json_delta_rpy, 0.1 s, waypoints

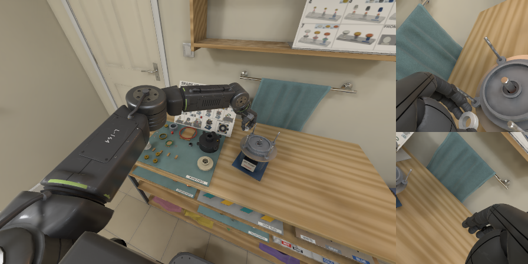R 419 -385 382, 0 0 -100, 100 0 0, 81, tips 13 -10 103, 18 89 104, 3 90 105, -11 90 102, -24 88 86. L 642 -43 220, 0 0 -100, -74 67 1, 19, tips 12 -24 105, 20 -56 106, 5 -56 105, -8 -35 48, -18 -35 44. Base. Head 18 42. Camera 133 24 611, 71 23 -67, 31 -95 0

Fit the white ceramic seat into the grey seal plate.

{"right": {"position": {"x": -0.1, "y": 0.8, "z": 0.2}, "rotation": {"roll": 0.0, "pitch": -0.1, "yaw": 0.0}}, "left": {"position": {"x": -15.9, "y": -55.3, "z": 27.8}, "rotation": {"roll": -0.2, "pitch": 0.0, "yaw": -4.7}, "grip": 0.06, "thumb": {"thumb_x": 1.3, "thumb_y": -8.2, "thumb_z": -1.9}, "index": {"index_x": -0.7, "index_y": 4.0, "index_z": -1.1}, "middle": {"middle_x": 0.0, "middle_y": 2.5, "middle_z": -1.0}, "ring": {"ring_x": 0.0, "ring_y": -0.1, "ring_z": -0.2}, "little": {"little_x": 0.5, "little_y": 0.9, "little_z": 0.7}}, "base": {"forward": -0.1, "left": -0.6, "turn_left": 0.0}, "head": {"pan": -0.3, "tilt": 0.1}}
